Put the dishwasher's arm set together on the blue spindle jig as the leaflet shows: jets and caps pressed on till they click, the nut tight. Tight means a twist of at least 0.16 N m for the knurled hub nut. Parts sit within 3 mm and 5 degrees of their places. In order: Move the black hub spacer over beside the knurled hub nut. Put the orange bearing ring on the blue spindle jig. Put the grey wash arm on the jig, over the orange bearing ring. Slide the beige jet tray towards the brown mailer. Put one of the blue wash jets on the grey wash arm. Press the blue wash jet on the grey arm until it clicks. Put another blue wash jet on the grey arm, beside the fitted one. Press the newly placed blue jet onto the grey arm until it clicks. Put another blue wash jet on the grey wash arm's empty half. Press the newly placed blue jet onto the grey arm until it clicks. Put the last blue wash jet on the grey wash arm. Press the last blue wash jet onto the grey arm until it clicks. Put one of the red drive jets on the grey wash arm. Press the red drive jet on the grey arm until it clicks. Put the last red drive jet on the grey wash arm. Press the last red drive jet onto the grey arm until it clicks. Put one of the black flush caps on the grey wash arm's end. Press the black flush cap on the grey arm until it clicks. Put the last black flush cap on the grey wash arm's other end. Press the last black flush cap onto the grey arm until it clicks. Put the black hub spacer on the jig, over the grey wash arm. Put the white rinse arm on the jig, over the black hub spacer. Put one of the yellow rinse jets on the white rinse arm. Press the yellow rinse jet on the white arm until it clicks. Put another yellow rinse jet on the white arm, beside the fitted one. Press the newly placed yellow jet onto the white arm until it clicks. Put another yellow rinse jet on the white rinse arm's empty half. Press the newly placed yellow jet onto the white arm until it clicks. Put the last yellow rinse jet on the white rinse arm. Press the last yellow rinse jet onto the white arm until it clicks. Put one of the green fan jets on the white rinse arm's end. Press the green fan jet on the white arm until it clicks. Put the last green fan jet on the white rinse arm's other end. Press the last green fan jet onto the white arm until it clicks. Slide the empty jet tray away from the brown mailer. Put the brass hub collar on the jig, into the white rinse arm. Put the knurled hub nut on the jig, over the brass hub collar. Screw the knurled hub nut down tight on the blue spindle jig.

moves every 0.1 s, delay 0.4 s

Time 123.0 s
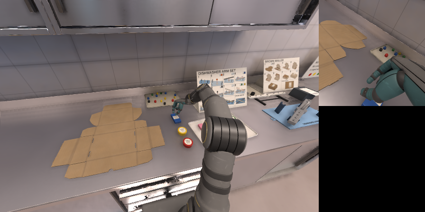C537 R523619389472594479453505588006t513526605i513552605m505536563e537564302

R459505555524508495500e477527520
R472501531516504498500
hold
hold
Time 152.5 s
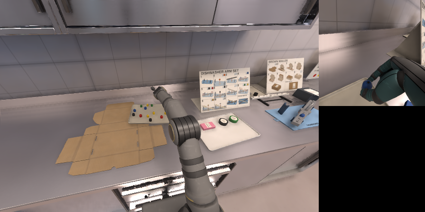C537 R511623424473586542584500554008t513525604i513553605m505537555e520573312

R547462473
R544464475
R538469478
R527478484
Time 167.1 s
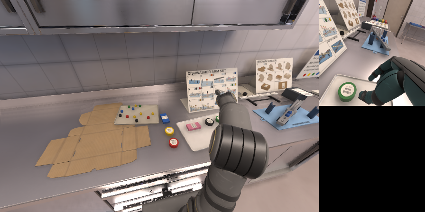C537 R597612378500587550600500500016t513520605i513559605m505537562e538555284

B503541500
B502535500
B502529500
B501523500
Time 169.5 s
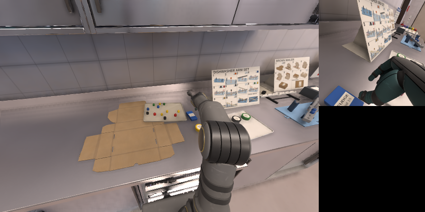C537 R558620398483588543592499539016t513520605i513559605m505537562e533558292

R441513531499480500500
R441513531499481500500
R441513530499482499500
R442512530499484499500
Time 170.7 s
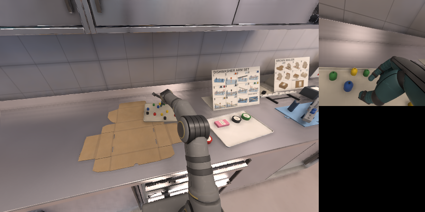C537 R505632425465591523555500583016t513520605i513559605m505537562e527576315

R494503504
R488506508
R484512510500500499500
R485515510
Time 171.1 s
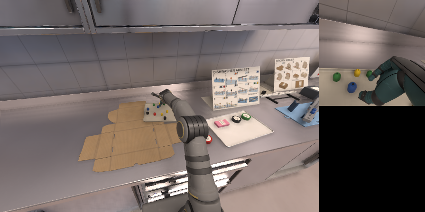C537 R504632425464591523555500584016t513520605i513559605m505537562e527577316

R489517507
R494516504501500500500t500505500i500499501
R498511502t500507500i500497501
R500506500i500496500
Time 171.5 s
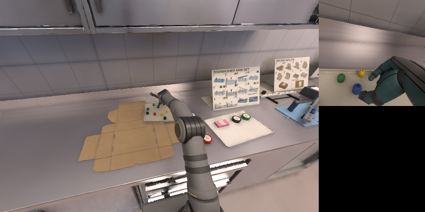C537 R501634427464591523555500584016t513520605i513559605m505537562e525580318

R501502500i500494500
R501501500500499500500t499503499i500496499
Rt500507498i501492498m500500499
Rt500512496i502489496m500500497
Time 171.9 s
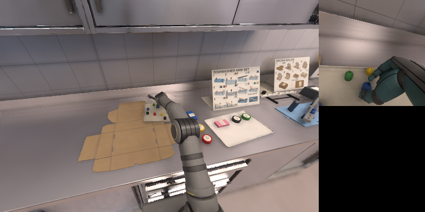C537 R498639429465591523555500584013t513523605i513559606m505537562e522583320

Rt500513496i502489497
Rm500500497
R500498500t499506499i500496499m500500497
R500493500t499504499i500496499
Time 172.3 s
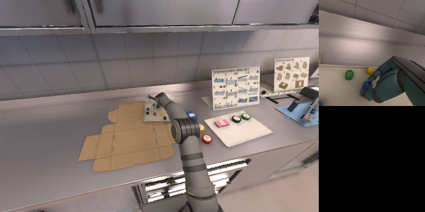C537 R498640429465591523554499584008t514525605i513554605m505537562e523583320

R509484498m500500497
R523475494t500504499
R540471490e526476486
R553471486e533473482
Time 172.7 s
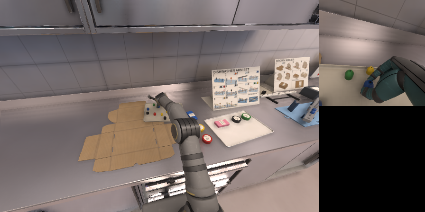C537 R498640429465591523554500584006t514527604i513554605m505537558e523583320

R561473483e535474479
R565474482
R566475482t501505499
R566475482t501507498i500494498m500501499
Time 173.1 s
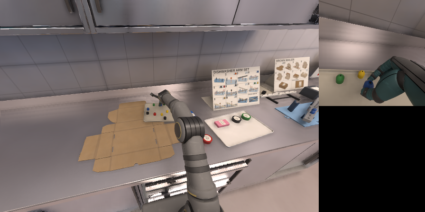C537 R506632427465591523554499584007t513526604i513554605m505537556e530576316

R565476482t501505499i500495499
R565476482i500496499
R566476482
R566476482m500500501
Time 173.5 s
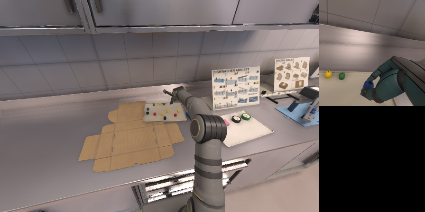C537 R528623421465591523554499584007t513526604i513554605m505537555e541569308

R566475482
R566475482
R561477483
R553481486
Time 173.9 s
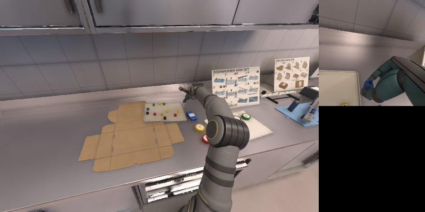C537 R547616416464591523554499584007t513527604i513555605m506538555e548567303

R538486490
R521492494
hold
hold
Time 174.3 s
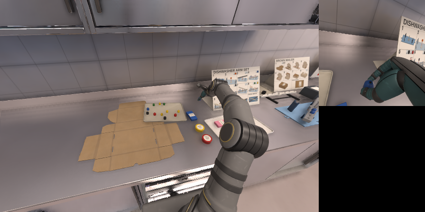C537 R571607409464591523554500584007t513527604i513555605m506538555e557567298

hold
hold
B500499500
B500495500
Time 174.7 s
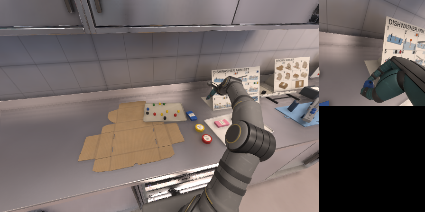C537 R578605407464590523554500584007t513527604i513555605m506538555e559568298

B499490500
B499484500
R502500500 B499478500
B499473501
B498468501
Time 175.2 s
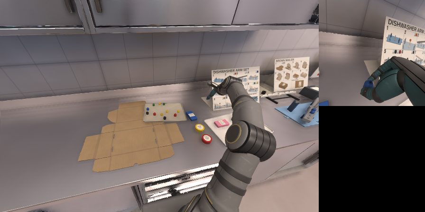C537 R579604407464591523554500584007t513527604i513555605m506538555e559568298

B498463500
B498458500
B498453501
B498449501
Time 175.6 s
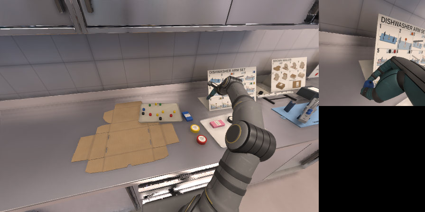C537 R579604407464591523554500584007t513527604i513555605m506538555e559568298

B497445501
B497442501
B497438501
B497435501
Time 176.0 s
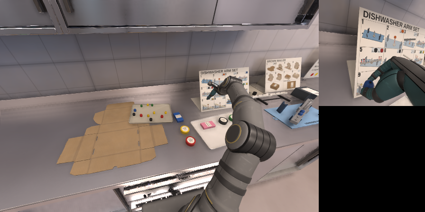C537 R579604407464591523554500584007t513527604i513555605m506538555e559568298

B496433501
B496431501
B497428501
B497427501
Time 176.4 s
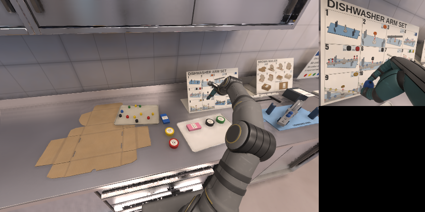C537 R579604407464591523554500584007t513527604i513555605m506538555e563568299

B496426501
B496425501
B496425501
R500500501 B496426501
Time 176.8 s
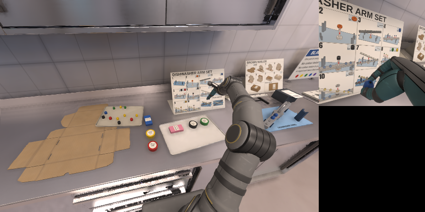C537 R579604407464591523554500584007t513527604i513555605m506538555e559568298

B496426501
B497427501
B497429501
B496431501
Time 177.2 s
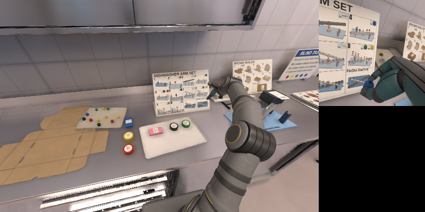C537 R579605407464591523554500584007t513527604i513555605m506538555e563568299

B496433501
B497436501
B497439501
B497442501
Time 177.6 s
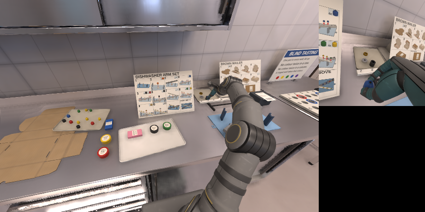C537 R579605407464591523554500584007t513527604i513555605m506538555e562568298

B497446501
B498450500
B498454500
B498459501
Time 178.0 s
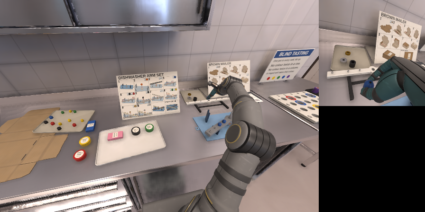C537 R579605407464591523554500584007t513527604i513555605m506538555e559568298

B498464501
B498469500
B499474500
B499479500
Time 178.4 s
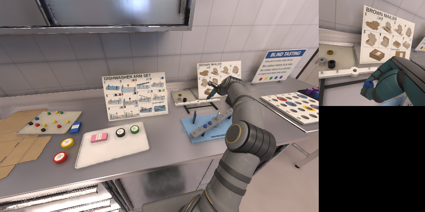C537 R579605407464591523554500584007t513527604i513555605m506538555e559568298

B499484500
B500490500
hold
hold
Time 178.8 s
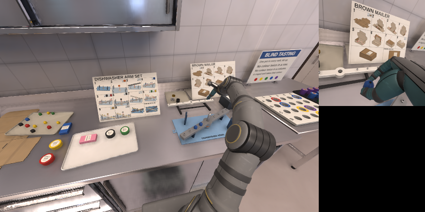C537 R579605407464590523554500584007t513527604i513555605m506538555e558568298

hold
hold
hold
R503507490500505500500
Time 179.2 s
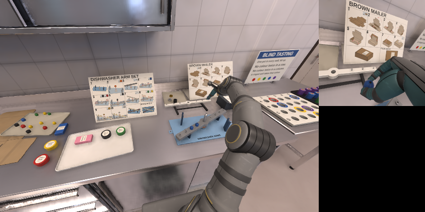C537 R579605407464590523554500584007t513527604i513555605m506538555e558568298

R505515479500510500500
R508521469500515500500
R509524463500519500500
R510526461499522500500
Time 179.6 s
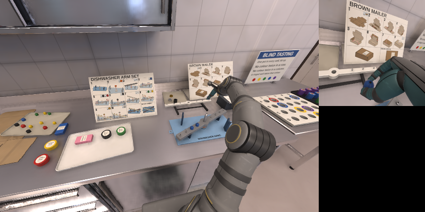C537 R579605407464591523554500584007t513527604i513555605m506538555e559568298

R510526461499523500500
R509525464499520500500t501505498i501494498
R508523468500516500500t501507498i501493498m500500499
R506516478500510500500t501505499i501494499m500500498
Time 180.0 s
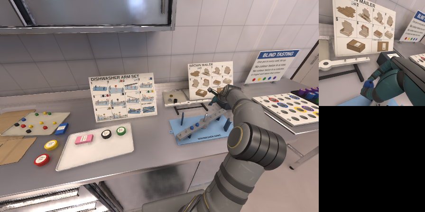C537 R581612397469590530568499573007t513527604i513555605m506538555e554562290

Rt501504499i501496499
R501502497499502500500m500499500
Rm500500501
hold
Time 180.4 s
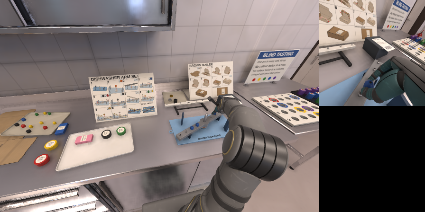C537 R585620385476590536583500556007t514527604i513554605m506538555e546556283

hold
R497503505500500499500
R494506509500500498500
R492509512
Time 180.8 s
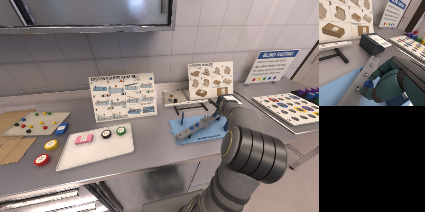C537 R585621383477591536585500553007t514527604i513554605m506537555e544556282

R492511511500500498500
R495512507
R498512503
hold
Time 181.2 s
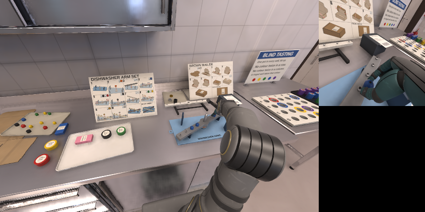C537 R584623385479591536585499553007t514527604i513554605m506537555e544556284

R500504500
hold
hold
hold
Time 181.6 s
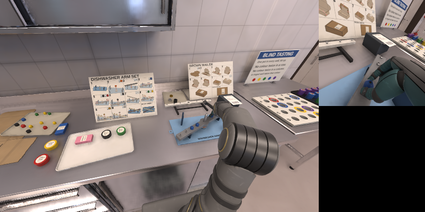C537 R583627387480591536585498553007t514527604i513554605m506537555e545557286

R500500501t500503499i500496499
Rt500501500i500499500
Rt500499500i500501500
R500498500t500499500i500502500
R501490500500500501500t500498500i500502500
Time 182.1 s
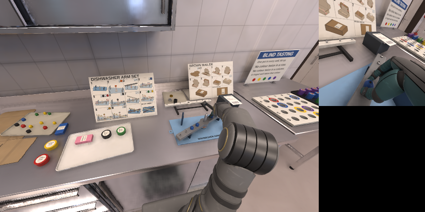C537 R583627387480591536585498553007t514527604i513554605m506537555e544557286

R503483500500500502500t500497500i500502500
R503484500i500502500
R501491500500499502500t499503500i500498500m500499508
Rt499505500i500496500
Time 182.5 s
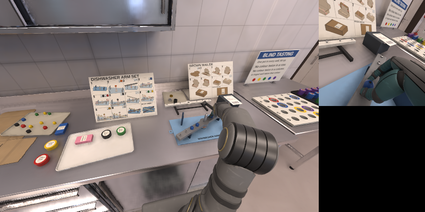C537 R583627387480591536585498553009t514525604i513556605m506537555e545557286

hold
Rt499504500i500496500
Rt499504500i500496500
Rt499504500i500496500
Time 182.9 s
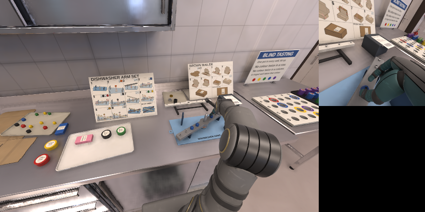C537 R583622387478591536584500554010t514524604i513557605m506536558e545557285

Rt500503500i500496500
R501501501i500496500
R501503501t500502499i500498499
R500506500t501507498i501494498m500500498
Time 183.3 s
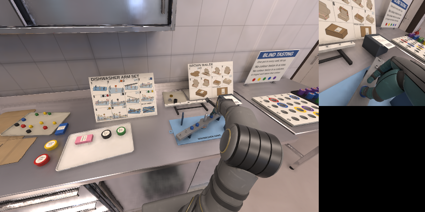C537 R583622387477591536584500554003t513529604i513553605m506536563e545557285

R500509500t500501500i500499500m499500500
R500511500t500504499i500496499m500500499
R500513501499501500500t500504499i501496499m500500498
R500513501m500500497
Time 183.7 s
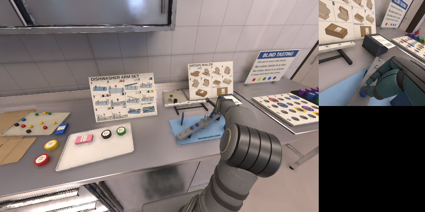C537 R583623387477591536584500554000t513532604i513548605m506536563e545557285

hold
Rm500500497
hold
hold
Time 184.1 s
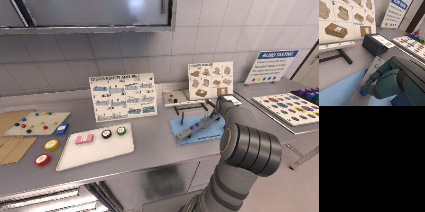C537 R584624387478590537584499554000t514534604i514546605m505537561e545557286

R500503502
R499494502
R495485505
R489476508
R477471515t500498500i500501500m500500501
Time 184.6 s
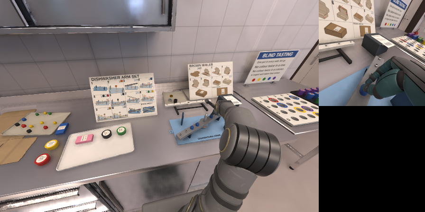C537 R584624387478590537585499553000t515534604i514546605m505537558e545557286

R466471523t500490501i499508501m500500502
R456478530t499485501i498513501m500501503
R453486532t499486501i498512501m500501503
R456494529m500500502
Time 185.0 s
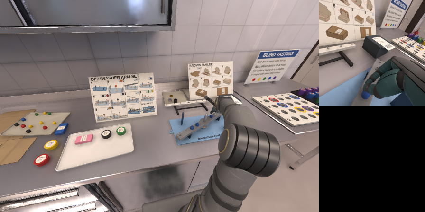C537 R581619388478591535585500553000t513536604i514545604m505537557e544557285

R464499523
R477500515m500500501
Ri500501500m500500501
hold
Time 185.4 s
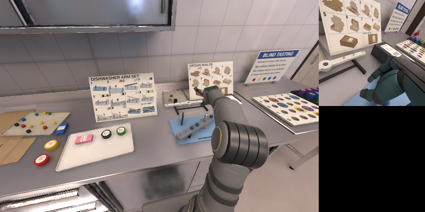C537 R566612399478591535585500553014t512521605i513558605m505537561e541558290

hold
hold
hold
B500502500
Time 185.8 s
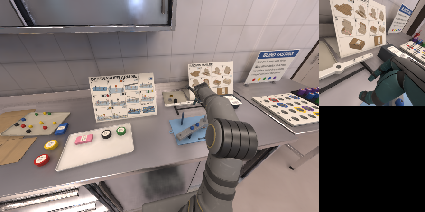C537 R560612403478591535585500553016t512519605i512559605m505537562e540559293

B500507500
B501513500
B501519500
B501524499
B501528499
B502533499
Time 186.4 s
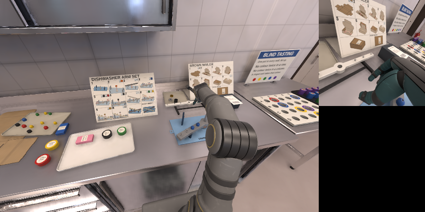C537 R560612403478591535585500553016t512519605i513559605m505537562e540559293

B502538500
B502543500
B502547499
B502551499
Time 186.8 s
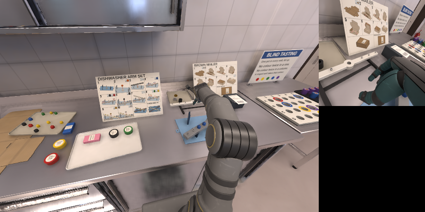C537 R560612403478591535585500553016t512519605i513559605m505537562e541559293

B502555499
B503559499
B503562499
B503565499
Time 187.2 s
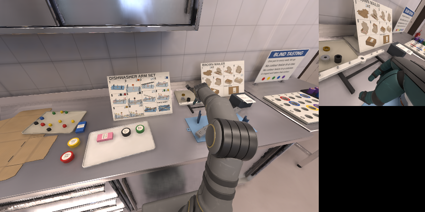C537 R560612403478591535585500553016t512519605i513559605m505537562e543559293

R500500500 B503567498
B503569498
B503571499
B504573499
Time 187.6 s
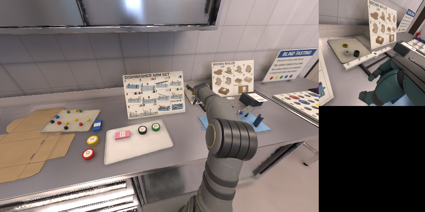C537 R560612403478591535585500553016t512519605i513559605m505537562e543559293

B504574499
B504575499
B503575499
B503575498
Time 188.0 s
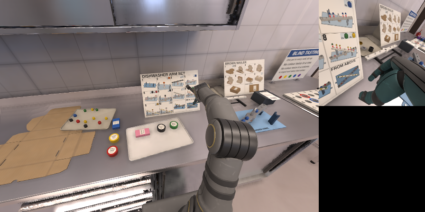C537 R560612403478591535585500553016t512519605i513559605m505537562e544559293

B503575498
B504574499
B504572499
B503570499
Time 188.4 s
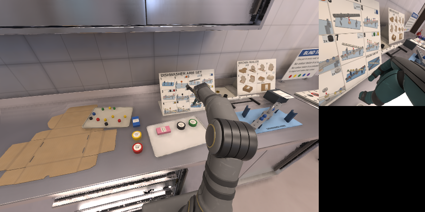C537 R560612403478591535585500553016t512519605i513559605m505537562e544559293

B503569499
B503567499
B503564499
B503560499
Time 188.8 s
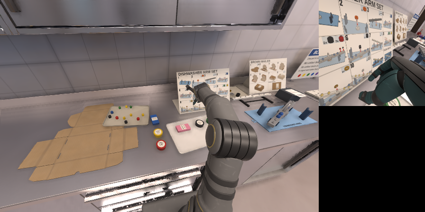C537 R560612403478591535585500553016t512519605i513559605m505537562e544559293

B503557499
B502554499
B502550499
B502545499
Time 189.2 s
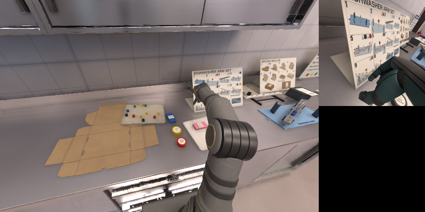C537 R560612403478591535585500553016t512519605i513559605m505537562e540559293

B502541499
B502537499
B502532499
B501526500
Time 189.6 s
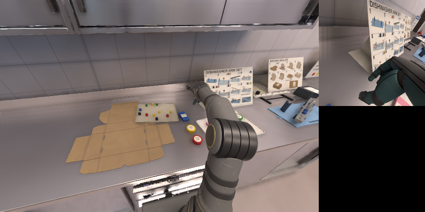C537 R560612403478591535585500553016t512519605i513559605m505537562e543559293

B501521500
B500516500
B500511500
B500506500
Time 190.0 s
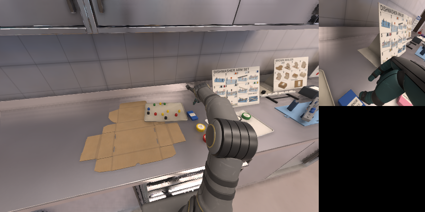C537 R560612403478591535585500553016t512519605i513559605m505537562e542559293

hold
hold
hold
hold
